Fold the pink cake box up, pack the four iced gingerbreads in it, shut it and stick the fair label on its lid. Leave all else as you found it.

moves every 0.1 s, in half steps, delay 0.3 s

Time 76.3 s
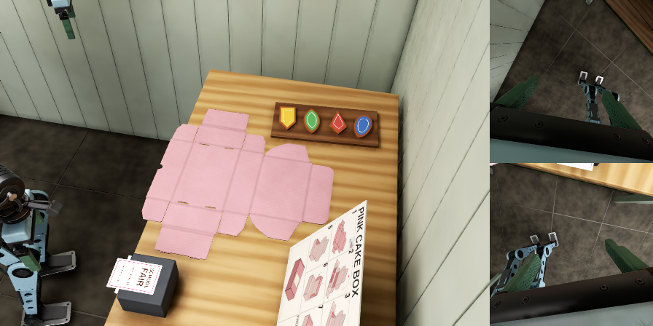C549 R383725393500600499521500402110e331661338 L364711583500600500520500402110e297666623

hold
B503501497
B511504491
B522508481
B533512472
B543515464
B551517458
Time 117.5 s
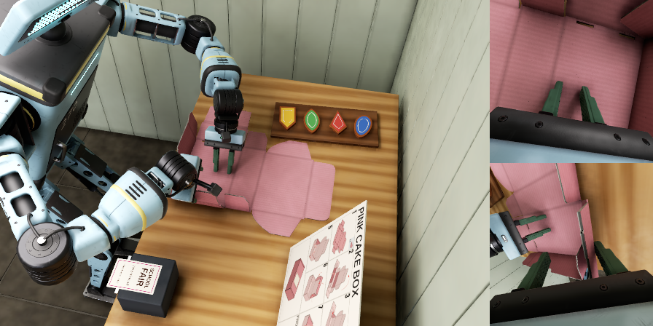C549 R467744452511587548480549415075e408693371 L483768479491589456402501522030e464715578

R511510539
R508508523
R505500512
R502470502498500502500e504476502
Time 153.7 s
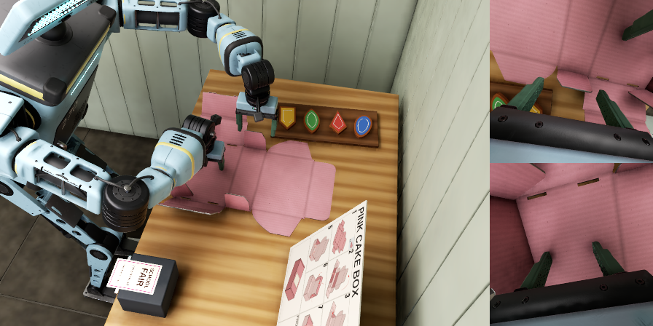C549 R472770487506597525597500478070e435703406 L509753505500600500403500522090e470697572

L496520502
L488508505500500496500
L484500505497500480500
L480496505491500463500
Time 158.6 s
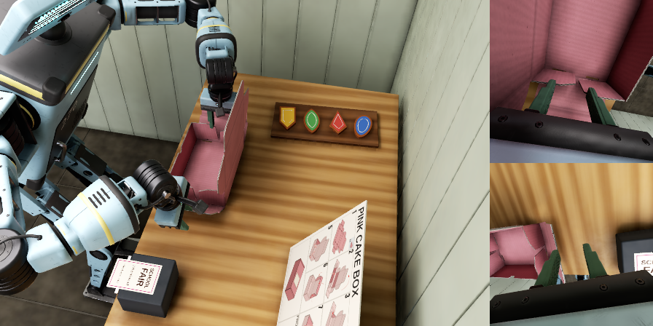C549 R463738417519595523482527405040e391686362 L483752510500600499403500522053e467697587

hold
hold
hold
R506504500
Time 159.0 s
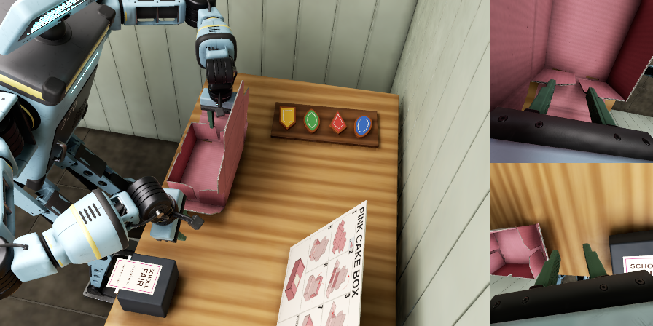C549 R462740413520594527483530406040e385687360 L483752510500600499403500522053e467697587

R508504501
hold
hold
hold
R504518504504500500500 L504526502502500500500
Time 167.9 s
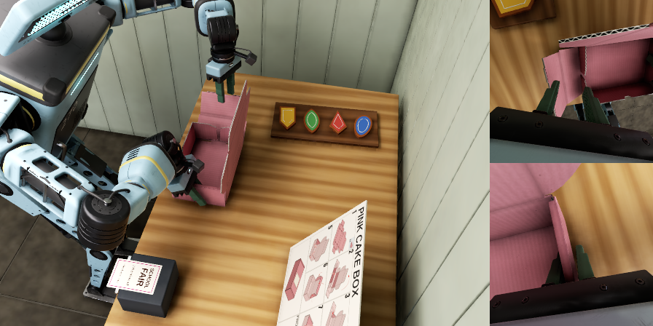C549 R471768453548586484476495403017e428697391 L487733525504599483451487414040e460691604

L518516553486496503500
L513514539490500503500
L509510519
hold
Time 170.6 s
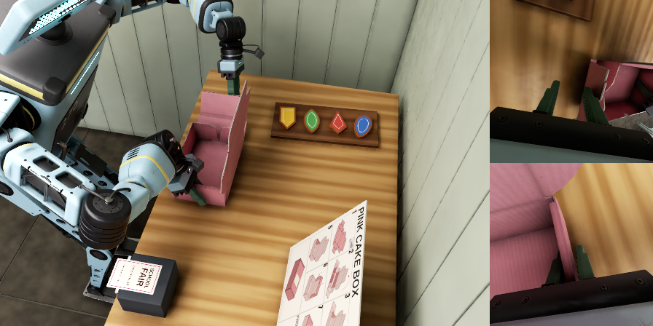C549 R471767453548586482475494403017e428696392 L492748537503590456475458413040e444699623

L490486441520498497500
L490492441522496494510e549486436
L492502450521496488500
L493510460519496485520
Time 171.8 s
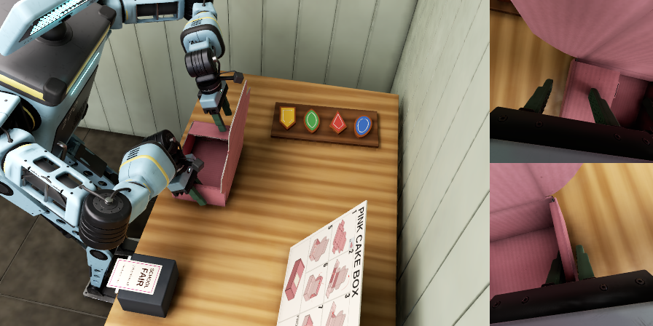C549 R471767453548586482475494403017e428697392 L486747510531595491479498402062e465697593

L499530488499502488500e501514490
L499530492499502488493e499512492
L500530498497500490500
L502528502497500492495
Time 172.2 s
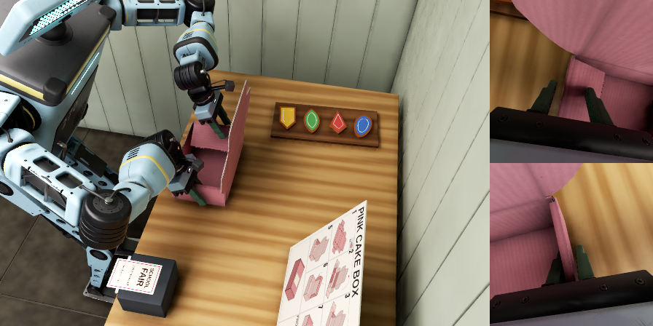C549 R471767453548586482475494403017e428697392 L485754508543590490479499402048e464702591

L502530506500500494500
L502530506500500496464
L505520510
L502512506
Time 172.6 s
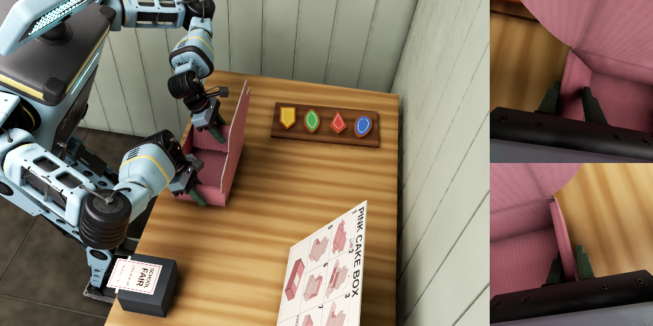C549 R471767453548586482475494403017e428697392 L485759507550586488479499402036e464705591

L503510510
L503508514
L503504514
L503504514
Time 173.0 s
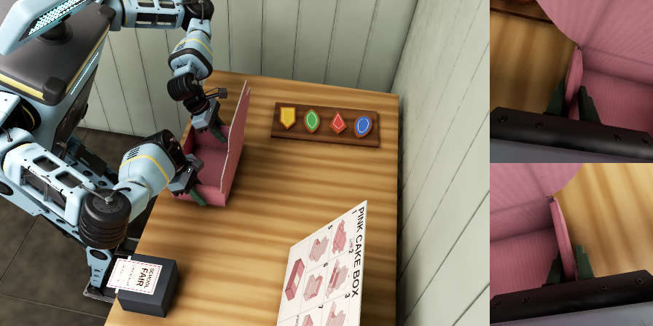C549 R471767453548586482475494403017e428697392 L485762508552584487479498402023e463707593

L505504512
hold
hold
hold
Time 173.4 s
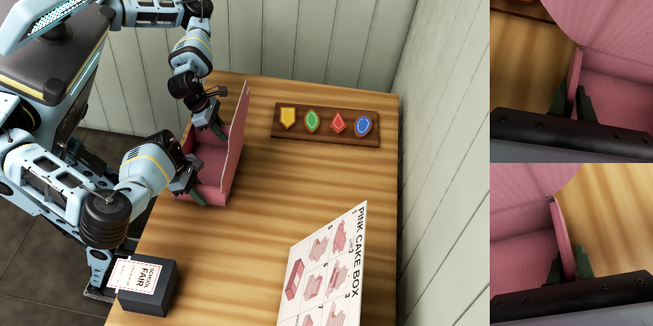C549 R471767453548586482475494403017e428697392 L485761509552584486478497402017e462706595

L502506504
L502508504502500502497
L502518504504498502500
L502530504506496502500
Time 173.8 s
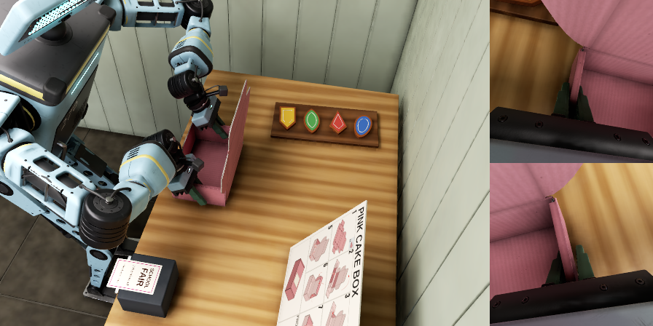C549 R471767453548586482475494403017e428697392 L486761510553584487479499402009e462706594

L502540506508496501505e503512486
L502548506508494501500e503516482
L504544506508492501500
L502536506510492501505
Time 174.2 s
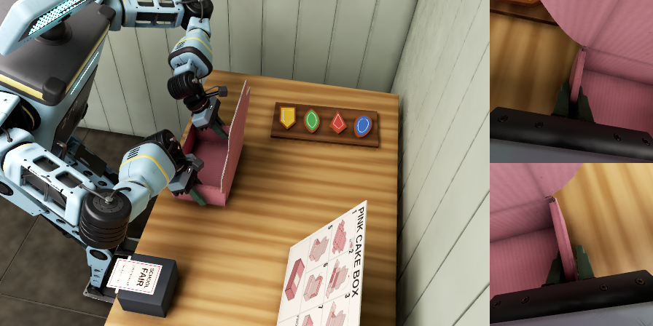C549 R471767453548586482475494403017e428697392 L486761510553584489479500402010e462706594

L502534506512492499500
L504532506512492499500
L504532506
hold
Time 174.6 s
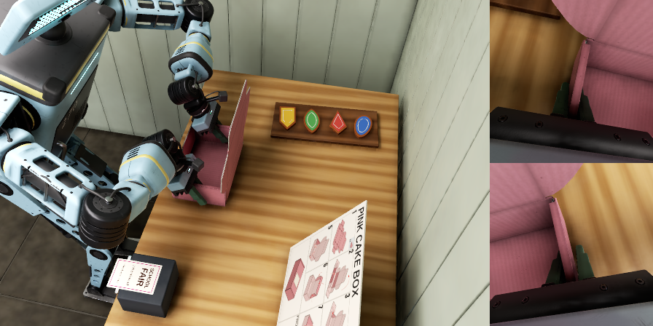C549 R471767453548586482475494403017e428697392 L485766510553584491480502402011e462708592

hold
hold
L504532504510492497510
L504534504510492497505
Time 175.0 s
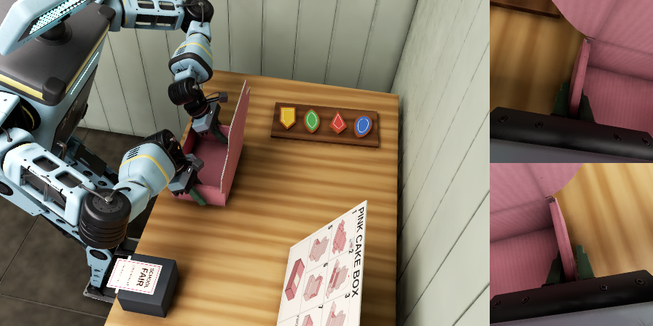C549 R471767453548586482475494403017e428697392 L485766510552585492480503402011e463708592

L504536504
hold
hold
hold
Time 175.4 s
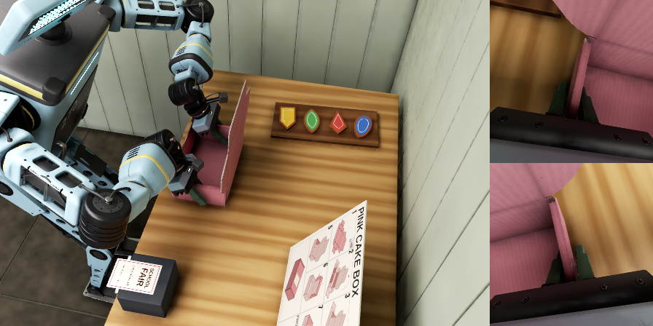C549 R471767453548586482475494403017e428697392 L485766511552585493480504402016e463708591

L506534500504494494500
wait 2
R506508498504498496533 L506516500496500494534
R508500499512492493500 L506500498490504497500
R508488499508494493500 L506486500492502495500
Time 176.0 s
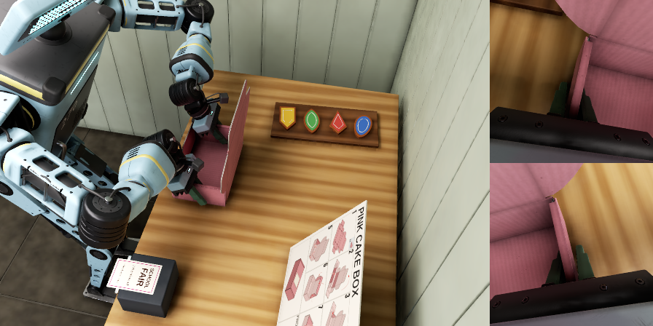C549 R471767453548586482475494403017e428697392 L485767511551586494481505402016e463708591

R506476496 L506472502
R498464498500498502500e498472494 L496452504500500504500e506468504
R492462497503500508500e497468492 L489434511503500516500e507454508
R488456497503500512500e495466490 L483418515506502524500e507444512
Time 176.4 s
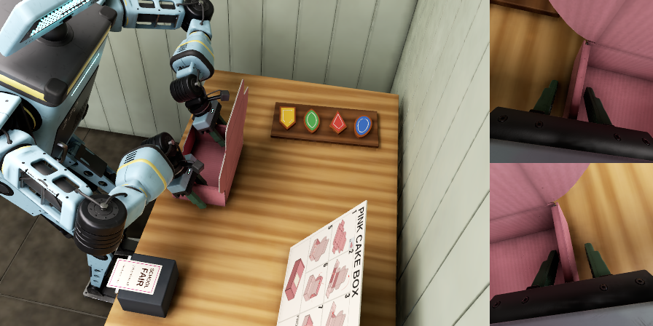C549 R472766454550586489478500402050e426696389 L486765510550586488479499402050e462708594

R486450499503500516500e495464492 L480414524508508531490
R484444497503500518500 L485432541515526535500
R483444493503498520490 L492454561519546537500
R481452485504488522500 L493468571519556537500
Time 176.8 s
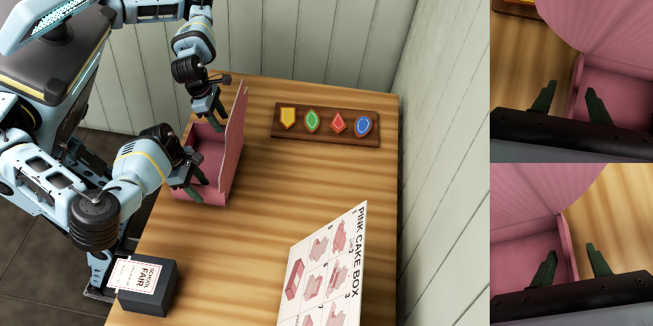C549 R470756453545589490479500402050e425690387 L483749513539592491477500403050e463699596

R480462475502478524500 L498476574516550533536
R480474467500470524500 L512486581512516523500
R479482463498466524500 L529496588511480513500
R479486461498466524500 L537506588508454503500
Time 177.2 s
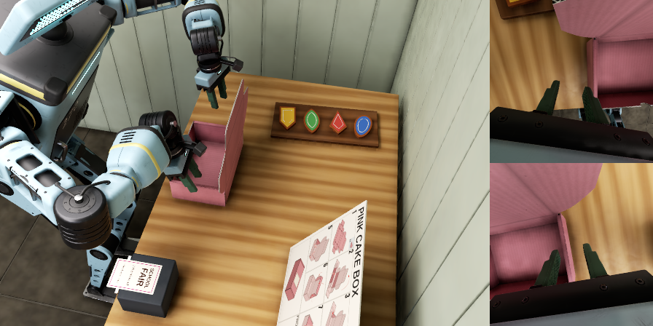C549 R466745451531595494485499401040e422682383 L481739527511599495446502416040e460689605

R481486461500464524500e474484480 L540510581506438496500
R479486461500464524500e477486482 L542512577505432492500
R479488459497464520500 L542512577507430491500
R479490459497462514500 L542514579507430491500
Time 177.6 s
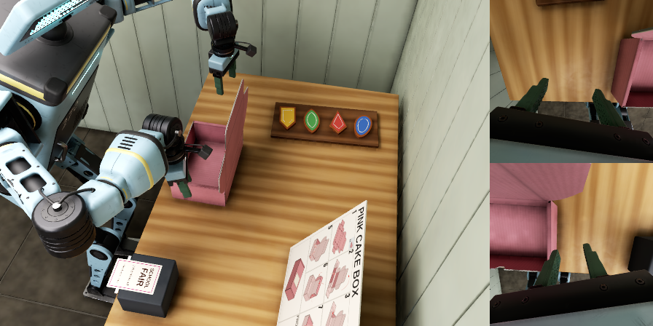C549 R461740443514599499511498401040e416679377 L487738545503600503462504408076e454688614

R477492462499460508500 L542512577505432492500e482494521
R477494464498458504500 L540510577505432492500
R477496464498458502500 L540510579505432492500
R479494465500458500500 L540510577505432492500
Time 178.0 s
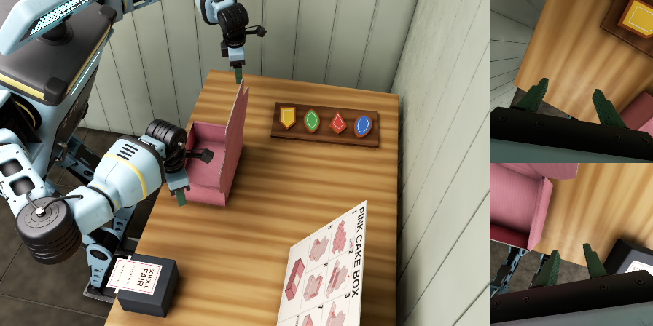C549 R457737434501600500538500408040e411677373 L496741562506599510515509401076e448689620

R477496466500458500500e462498479 L540512579505432492500
R477496464500458500500e460496479 L538512577505432492500
R477496466500458500500 L538512577506432494500
R477496466498460500500 L540510577508432493500
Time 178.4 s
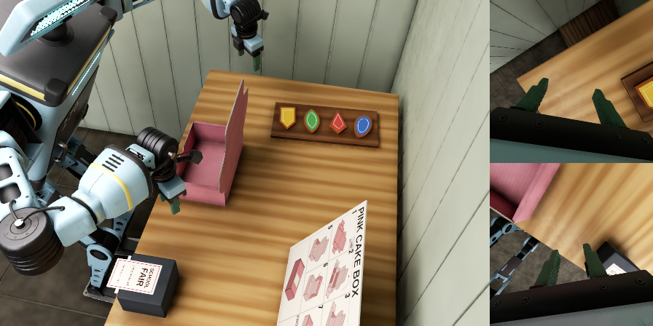C549 R453736427500600500563500422040e403678368 L504743577505599515557509419076e445688623

R480496467498462500500 L540510575507434491500e509498489
R482496471500464500500 L538510575505434492500e511498487
R484498473500468500500 L536510574505436492500e513502485
R484500477500472502500 L533512566505442492500e519506481
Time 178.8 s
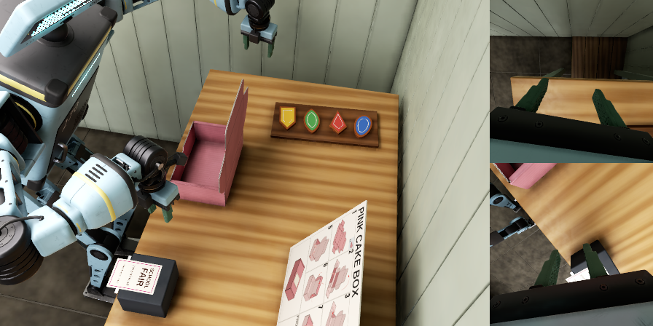C549 R447735419500600500584500445040e394678364 L513745595501598521591508459076e446690623

R489496481500478500500 L530508556506450494500e516504479
R491496485500482500500 L523506542504460496500
R491498487498484500500 L516506533504470496500
R495498492 L509502517502484496500
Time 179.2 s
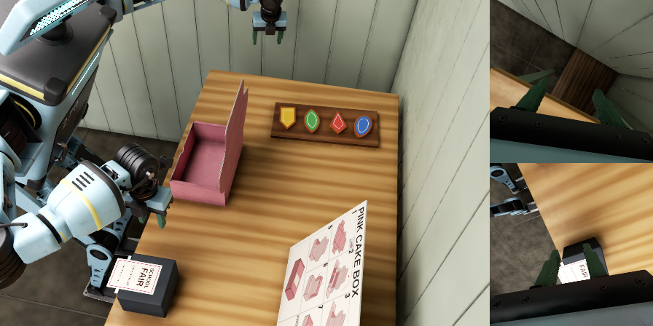C549 R444734413500600500595500470040e387678361 L522747612495597524599503512076e449690620

R500500498500498500500
hold
R500502500
hold
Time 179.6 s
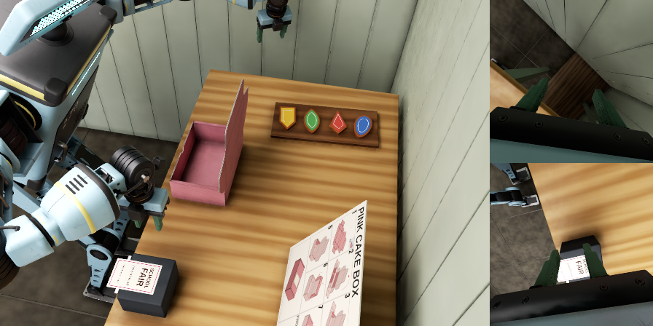C549 R442734411500600500598500479040e384679360 L525748618492597524595500530076e452691616

hold
hold
R498500500 L498498500
hold
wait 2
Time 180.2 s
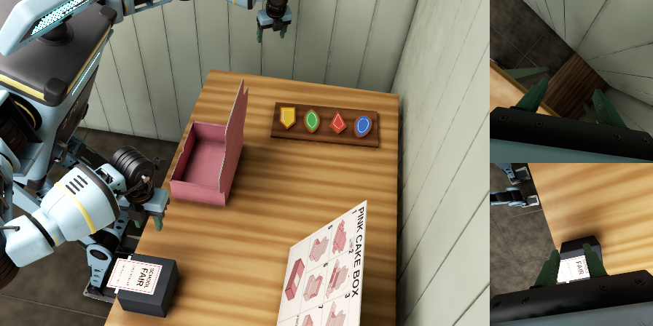C549 R442734411500600500598500479040e384679360 L525748618492597524595500530076e452691616

B500501498
B501504490
B504509478
L500502500 B506515466
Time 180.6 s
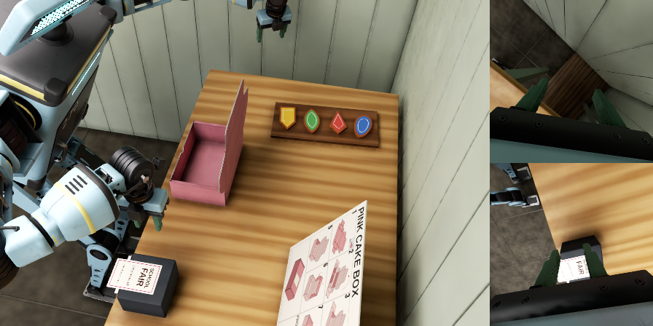C549 R442734411500600500598500479040e384679360 L524748618492597524595500530076e452691616

B508520455
B510524444
B511528436
B513530430
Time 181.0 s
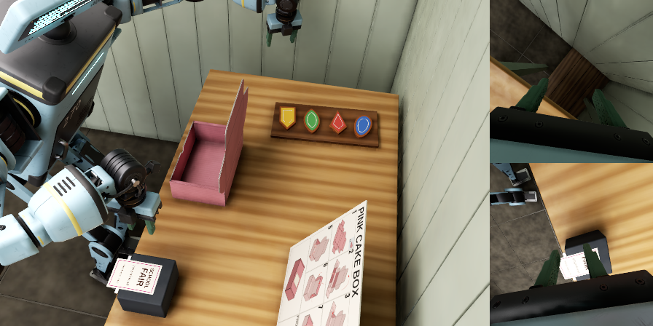C549 R437734409500600500596500471040e377679362 L535748608494597525598500522076e460691614

B514531427
B514532424
B513532425
B513531427
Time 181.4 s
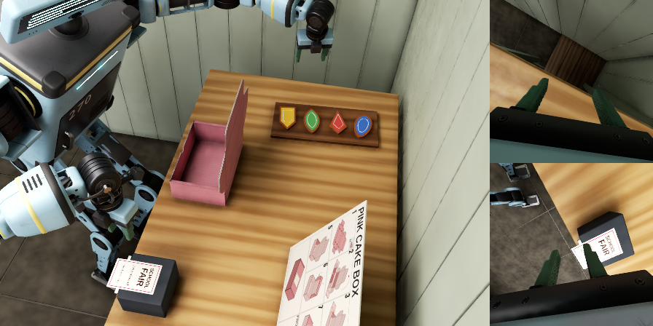C549 R424734406500600500588500452040e358679371 L561748582499597525600500502076e487691603

B512529432
B511525441
B509522449
B507517459
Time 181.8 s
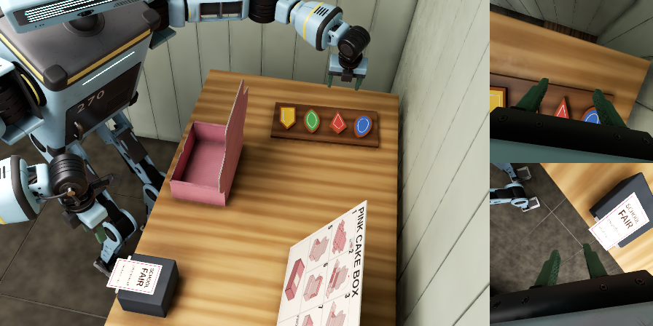C549 R410734406500600500575500434040e337679387 L582748547505597525598500480076e515691583

B505512471
B503507483
hold
hold
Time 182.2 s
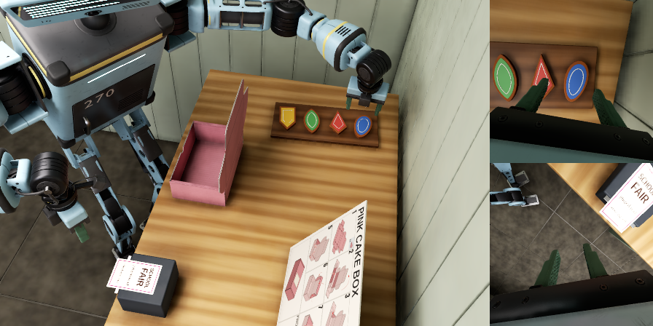C549 R401734407500600500565500424040e324679401 L592748522508597524594500466076e532691566

hold
hold
hold
L502518506500500500496
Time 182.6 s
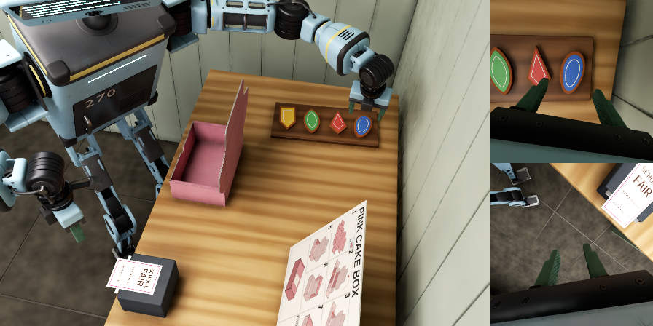C549 R399734407500600500563500422040e322679403 L592748518509597524593500464076e535691562

L505536514
L507550518
L507556519
L507554518
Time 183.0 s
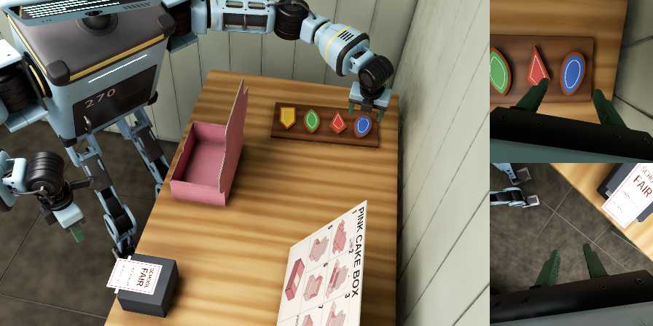C549 R399734407500600500563500422040e322679403 L593751519509597524593500464072e535691563

L505546516
L503534512
L503524510502500500497
L502512504
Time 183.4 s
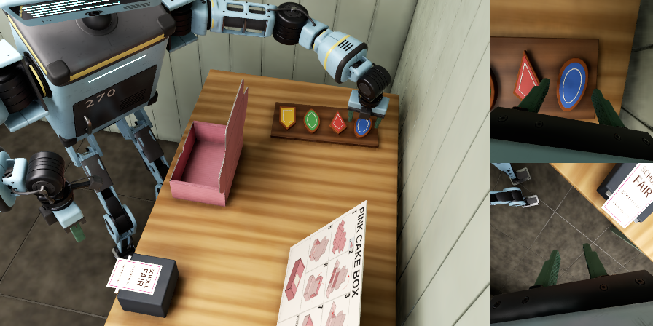C549 R399734407500600500563500422040e322679403 L594762523509597524593500464072e534696563

hold
hold
L500500500500500500496
hold
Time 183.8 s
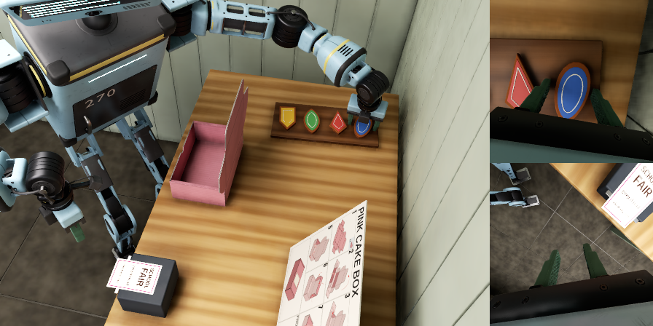C549 R399734407500600500563500422040e322679403 L595767524509597524593501464069e534698563

L500500500500500500496
hold
L500500500500500500496
hold
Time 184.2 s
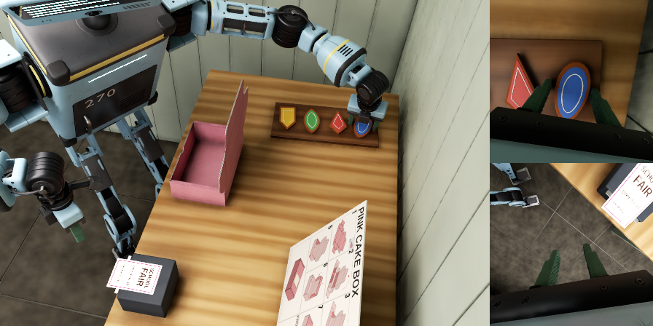C549 R399734407500600500563500422040e322679403 L595767524509597524593500464061e534698563

L500500500500500500496
hold
hold
hold
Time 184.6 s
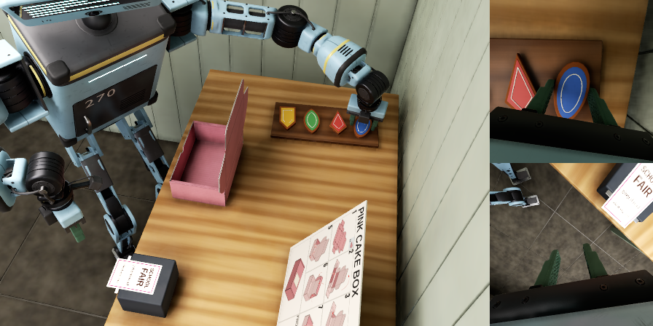C549 R399734407500600500563500422040e322679403 L595767524509597524593500464056e534698563

L500500500500500500496
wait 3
L498480494
L493456486
L490434477498502500500
L486422473498504500500e504464504
L474424476498518502500
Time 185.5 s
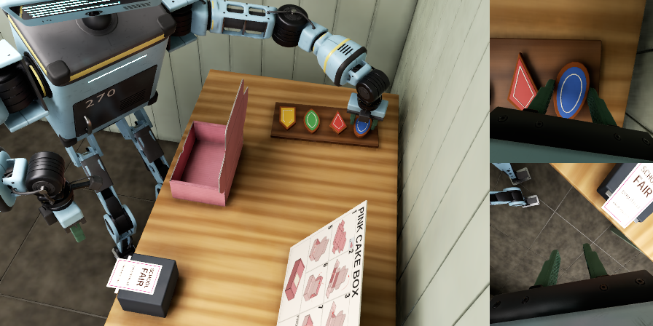C549 R399734407500600500563500422040e322679403 L595765524509597525593500464055e534698563

L461438483498534504500
L452460496496548506500
L450482506494554506500
L451494512493556509500
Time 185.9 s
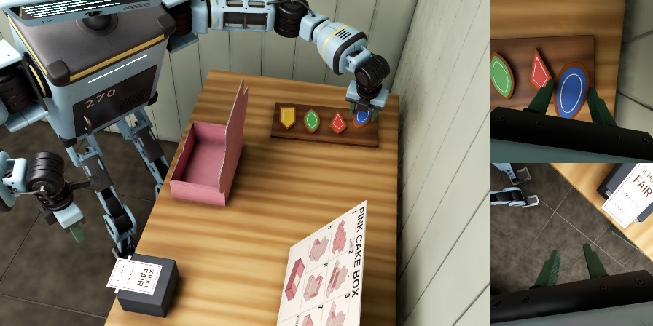C549 R399734407500600500563500422040e322679403 L590748518511597522589500455055e535691566

L449496512495556508500
L453496510494552506500
L458496507494546506500
L468496506496536506500
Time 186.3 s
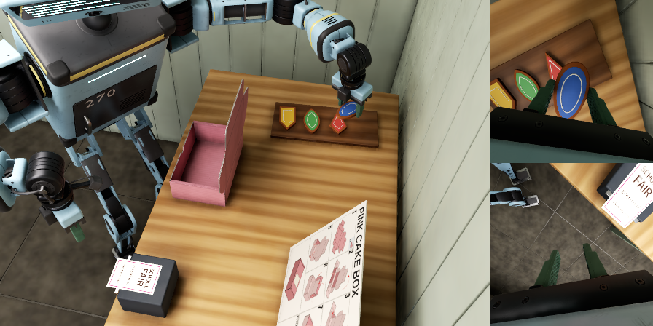C549 R399734407500600500563500422040e322679403 L579744520514598513564501423055e533689579

L476498506498528504500
L486500503498516502500
hold
hold
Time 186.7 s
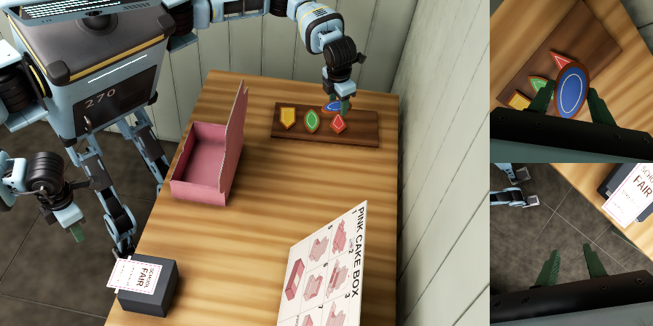C549 R399734407500600500563500422040e322679403 L571743521513599505536500407055e530688588

hold
B496501500
B486504499
L498498502 B472508499
B459512498
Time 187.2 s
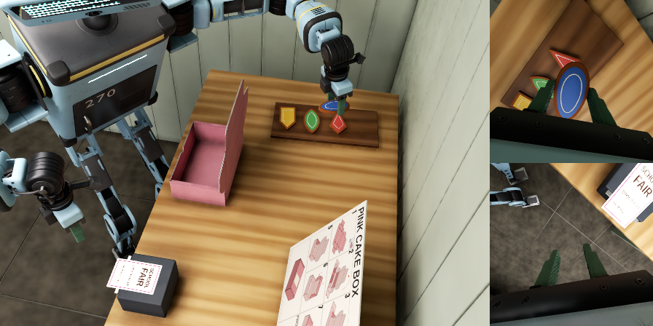C549 R399734407500600500563500422040e322679403 L570743521513599504532500405055e529688590

B450515497
B446516497
B446516497
B452514498
